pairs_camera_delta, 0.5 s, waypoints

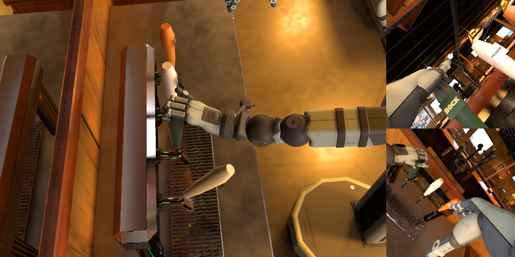R 134 -282 889, 5 52 85, -100 8 1, 81, tips 13 -10 103, 18 89 104, 3 90 105, -11 90 102. L -43 -24 895, -75 18 64, 63 51 59, 0, tips 54 -81 67, 19 -68 88, 4 -71 94, -11 -66 89. Camera 2136, -5 -52 -85

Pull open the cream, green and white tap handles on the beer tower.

R: position x=+2 y=+0 z=+0 rotation rx=+0.0 ry=-0.1 rz=+0.1 | L: position x=+81 y=+7 z=+21 rotation rx=+0.6 ry=-3.4 rz=+2.0 thumb thumb_x=+0 thumb_y=+0 thumb_z=-1 index index_x=+0 index_y=+0 index_z=+0 middle middle_x=+0 middle_y=+1 middle_z=+0 ring ring_x=+0 ring_y=+0 ring_z=+0
